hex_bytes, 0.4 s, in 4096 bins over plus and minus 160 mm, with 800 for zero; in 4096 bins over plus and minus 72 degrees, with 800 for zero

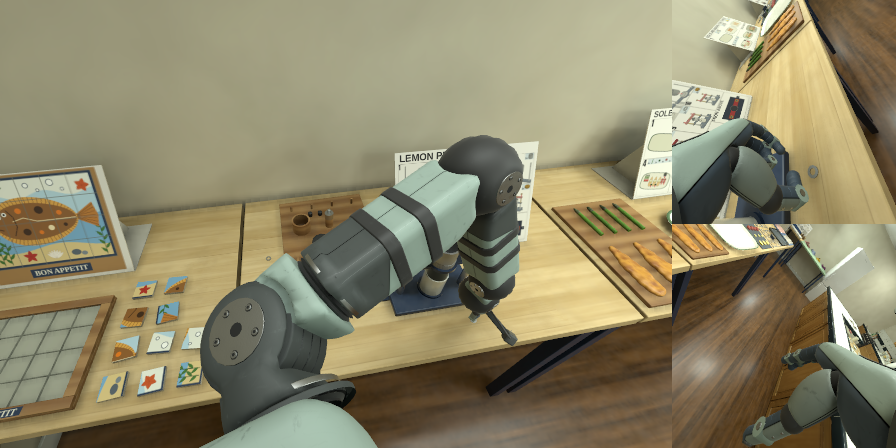R 446 370 -117, 0 100 0, 100 0 0, 81, tips 13 -8 103, 20 86 105, 5 88 106, -9 34 55. L 346 658 334, 0 100 0, -77 0 -64, 15, tips 14 -20 90, 14 -58 92, 6 -36 62, -8 -34 55. Base. Head 65 46. Camera 1553, 0 72 69, 100 0 0

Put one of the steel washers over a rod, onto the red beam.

7FD7FC7FE8008008000008008008008008008008008008008008008007F580C8B1800800800D27800800800800800800800800800800800800800800800800800
